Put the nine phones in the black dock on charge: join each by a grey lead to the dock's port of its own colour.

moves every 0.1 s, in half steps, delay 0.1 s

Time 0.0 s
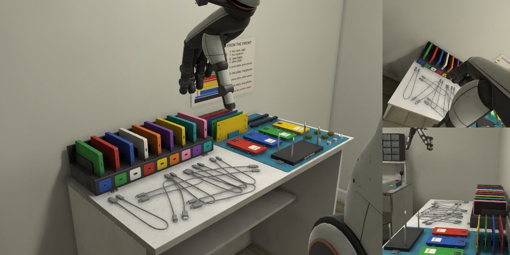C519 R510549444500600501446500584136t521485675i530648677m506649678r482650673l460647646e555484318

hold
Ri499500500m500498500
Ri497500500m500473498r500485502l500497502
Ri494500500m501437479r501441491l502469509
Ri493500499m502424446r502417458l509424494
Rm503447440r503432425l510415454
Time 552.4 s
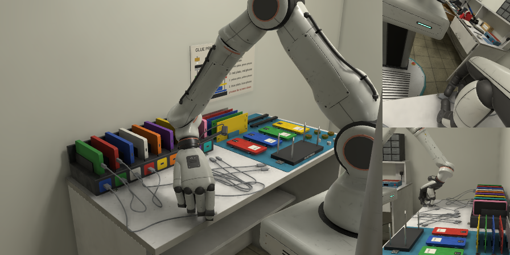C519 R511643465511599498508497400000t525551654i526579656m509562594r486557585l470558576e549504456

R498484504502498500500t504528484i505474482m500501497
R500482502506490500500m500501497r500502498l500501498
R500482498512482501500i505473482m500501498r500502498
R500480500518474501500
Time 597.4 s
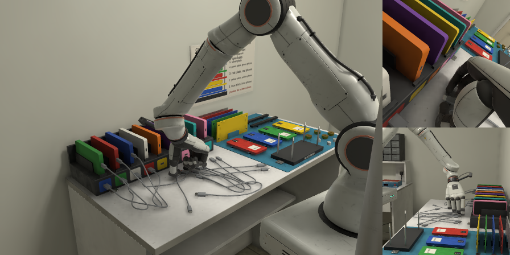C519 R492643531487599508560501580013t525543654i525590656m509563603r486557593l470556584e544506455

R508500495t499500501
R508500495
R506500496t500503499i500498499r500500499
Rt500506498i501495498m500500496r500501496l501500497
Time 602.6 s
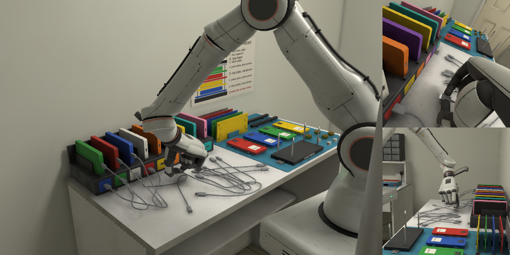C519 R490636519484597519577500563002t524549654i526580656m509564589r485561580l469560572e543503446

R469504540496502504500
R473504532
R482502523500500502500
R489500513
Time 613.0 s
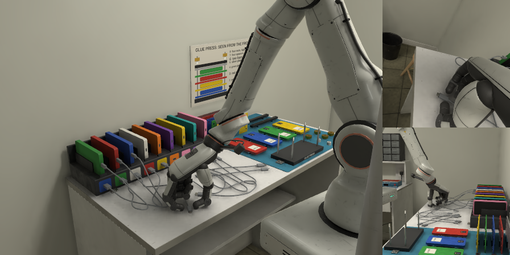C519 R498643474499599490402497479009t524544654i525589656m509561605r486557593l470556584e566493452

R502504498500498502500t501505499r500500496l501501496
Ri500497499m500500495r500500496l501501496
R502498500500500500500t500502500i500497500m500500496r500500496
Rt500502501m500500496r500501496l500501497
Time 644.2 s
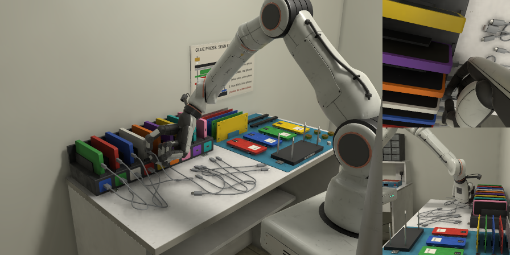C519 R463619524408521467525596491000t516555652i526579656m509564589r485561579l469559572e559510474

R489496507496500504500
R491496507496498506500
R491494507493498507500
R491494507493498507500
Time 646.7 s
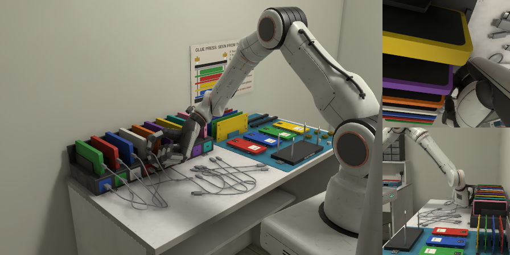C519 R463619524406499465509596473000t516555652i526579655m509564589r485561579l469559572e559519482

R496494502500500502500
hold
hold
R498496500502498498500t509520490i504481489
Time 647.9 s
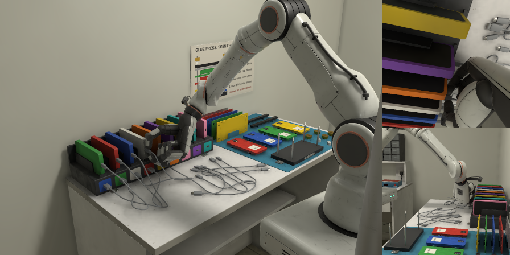C519 R462619525408518466524596488002t517550653i526583656m509564590r485561580l468559573e559511475

R525490508513500485500i499502501m500499510r501495506l501499504
R531480511511500487500t503500501m500500503r501496506l501498507
R537472511511498487500m500500503r500501505l501499506
R534472507517492485500m499500503r500501505l501498504
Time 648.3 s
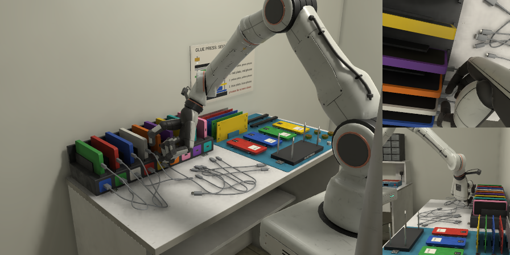C519 R468617527410532469535594497007t523546654i525588656m509562601r486556588l469557579e561506470

R528476500521486484500l501500502
R526478496528482478500m500501503r500499502l501500501
R530482496532480474500
R535490495534478473500l500500501
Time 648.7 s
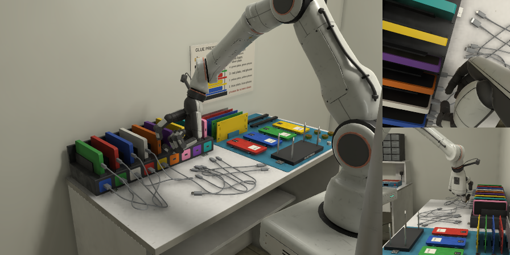C519 R475613528418548468546587516007t524547655i525588657m509561604r486557593l470555584e564500464

R537498495534476471500r500500501
R536506497534476471500
R538510499534476471500
R542514501532476471500
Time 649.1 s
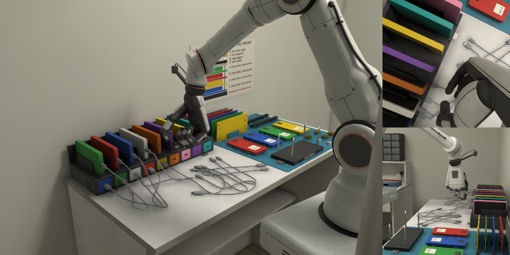C519 R483614527436571471557569545007t524547655i525588657m509562605r486557594l470555585e565496456

R544518502534476471500
R542522503534476473500
R542526503532474473500
R542530503532472473500
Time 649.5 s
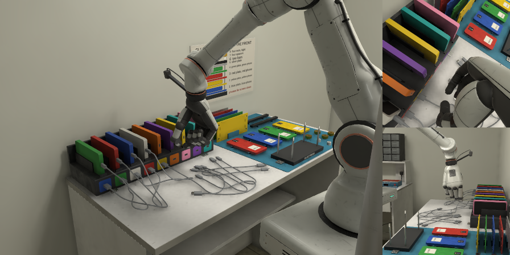C519 R493619529457588481558543569007t524547655i525588657m509562605r486557594l470555585e565493450

R540532503532470473500
R538532503532470474500
R536532505532470478500
R530532504530468480500
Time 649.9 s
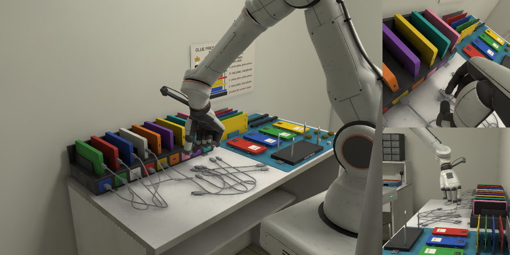C519 R502626531477597496546515588007t524547655i525588657m509562605r486557594l470555585e564493448

R524528504528466482500
R516526501523470486500
R510524497517476491500
R506516496510486497500
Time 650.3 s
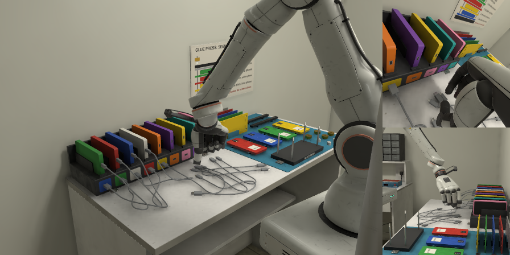C519 R508632533489599511524492597007t524547655i525588657m509562605r486557594l470555585e562493448

hold
hold
R502498498500500500500
R500500500
R484516503500502498500
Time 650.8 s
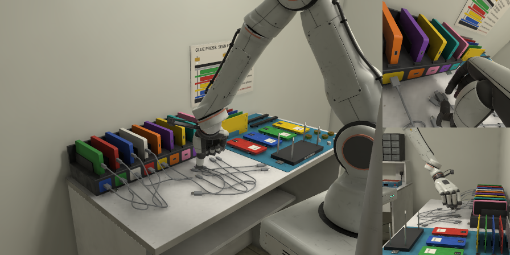C519 R508634533490598514517488598007t524547655i525588657m509562605r486557594l470555585e562494448

R465532507500504498500
R469536506
R490528503
R502518498
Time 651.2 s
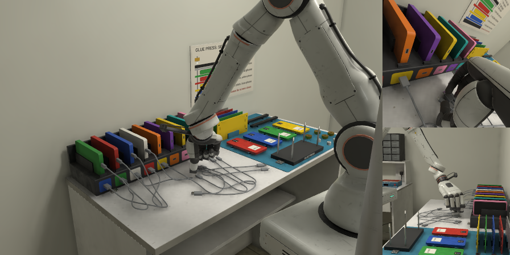C519 R503640534491599514519488597007t524547655i525588657m509562605r486557594l470555585e555498452

R504512498
R502510498i500500501
R504506498
R504506496498500500500
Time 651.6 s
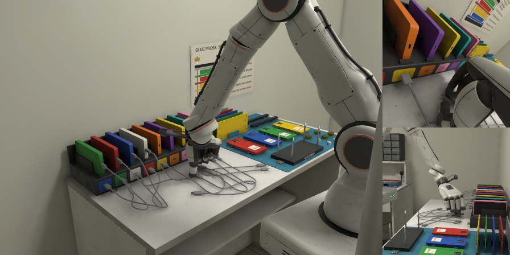C519 R503642534491598515519487597006t524547655i525586655m509562605r486557594l470555585e553500453

Ri499502503
hold
Ri499503503
hold
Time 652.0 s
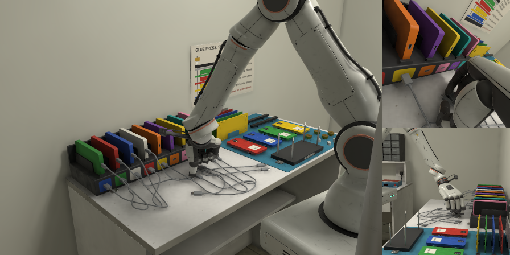C519 R503642534491598515519487597006t524547655i525586655m509562605r486557594l470555585e554500453

hold
Ri499504503
hold
hold
Ri499504504
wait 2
Ri498505503
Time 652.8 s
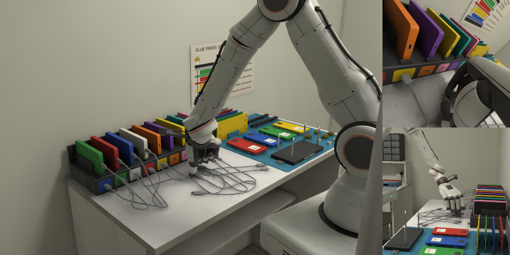C519 R503642534491598515519487597006t524547655i525586656m509562605r486557594l470555585e554500453

hold
hold
hold
Ri499504503
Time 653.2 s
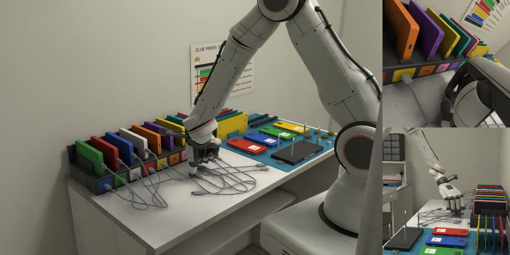C519 R503642534491598515519487597007t524547655i525587656m509562605r486557594l470555585e554500453

hold
hold
hold
hold
Ri499505504
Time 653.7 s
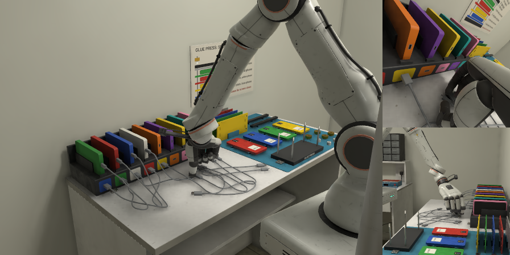C519 R503642534491598515519487597007t524547655i525587656m509562605r486557594l470555585e554500453

hold
hold
hold
Ri498504503
hold
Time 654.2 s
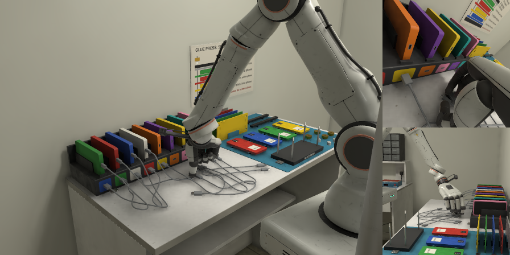C519 R503642534491598515519487597007t524547655i525587657m509562605r486557594l470555585e554499453

hold
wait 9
Ri499504502
hold
R504508498i500501501
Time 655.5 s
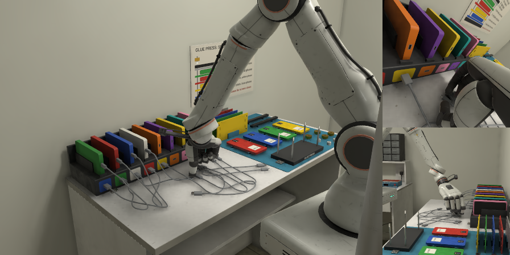C519 R503642534491598515519487597007t524547655i525588657m509562605r486557594l470555585e554500453

R504506498t501503499i501497499m500500499r500500499l500500499
R504504498t501506498i501494498m500500496r500500496l501501496
R502502496t501509497i501491497m500499495
R500500496m500500495r500500496l501501496
R500502496t501505498i501495498m500500495r500500496l501501496
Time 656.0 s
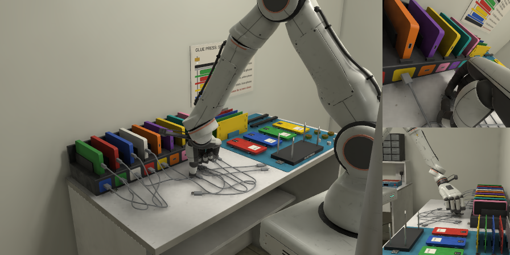C519 R503642534491599514519487597000t525552653i526582654m509562601r486557591l470556581e554500453

Rt499495502i499504502m499500503r500500503l500500503
Ri499504503m499502505r500500503l500499502
Rt499494503i499505503m500502505r499501504l500499502
R502500500t500499501m500500503r499500503l500500502
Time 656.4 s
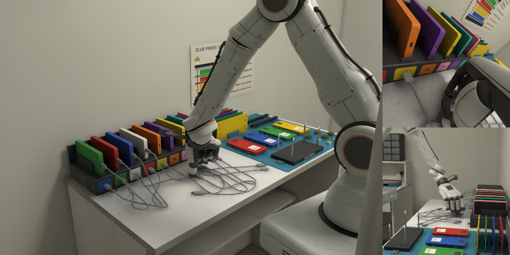C519 R502643533491599514519488597002t524550654i526584656m509562601r486557591l470556582e553500453

Rr500500502
Rm500499502l500500502
Rt500501499i499500500
hold
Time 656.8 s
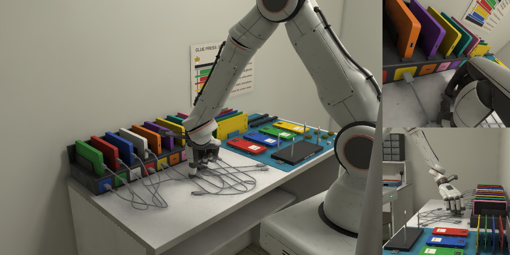C519 R502642533491599514519488597004t524548655i525586657m509562605r486557594l469556584e553500453

hold
Ri500499500
hold
R502502498
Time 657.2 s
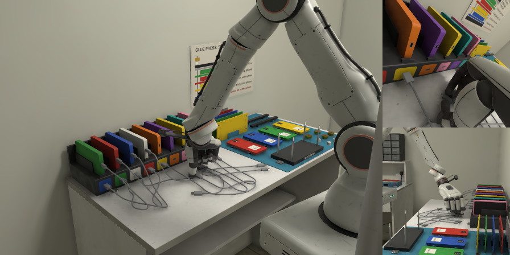C519 R502643533491599514519488597003t524549654i525586657m509562605r486557594l469556584e553500453

hold
R502502500t500499501
R502502500i500499499
hold
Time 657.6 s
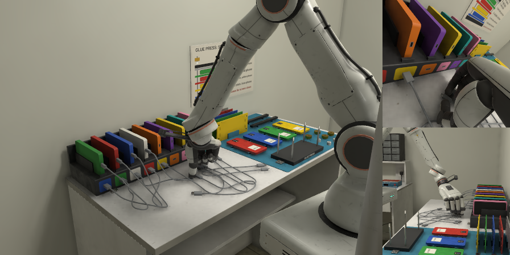C519 R502643533491599514519488597003t524549654i525585657m509562605r486557594l469556584e553500453

Ri500499499
hold
Rt500499502
hold
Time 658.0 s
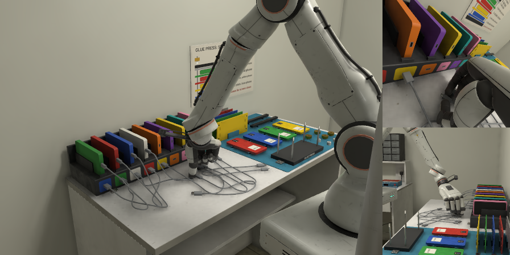C519 R502643533491599514519488597003t524549654i525585656m509562605r486557594l469556584e553500453

Rt500498502
hold
R502504500500502500500t500502501i500497500
R502504502494506502500t500504500i500495500
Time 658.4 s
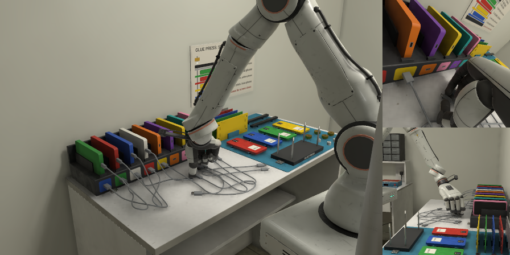C519 R502643533491599514519488597003t524550654i525585656m509562605r486557594l469556584e553500453

R504506504490508503500
R504504504t500503500i500501500
R504502500498502500500t500500499i500499499
Rt501502498i501497498m500500497r500500497l501500498
